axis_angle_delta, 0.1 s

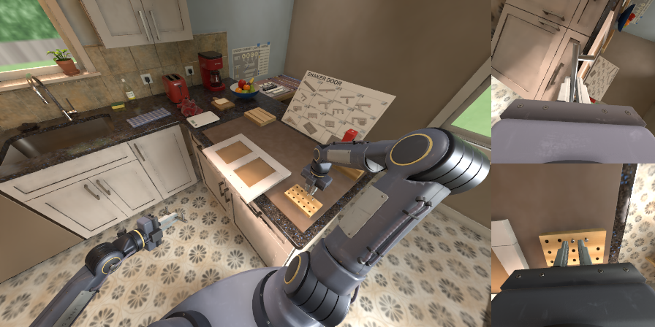R 369 -448 985, 0 -1 -100, -95 -31 0, 18. L 432 138 990, 55 -72 -41, 45 -16 88, 11. Base. Head -19 45. Camera 49 -27 1597, 67 -24 -70, -33 -94 0

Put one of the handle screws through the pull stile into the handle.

right position: 0.0 0.0 0.0
left position: 2.1 -4.8 -1.7; rotation: -0.30 -0.89 -0.35 5.8; gripper: 0.0
base: 0.0 0.0 0.0
head: 0.2 0.0
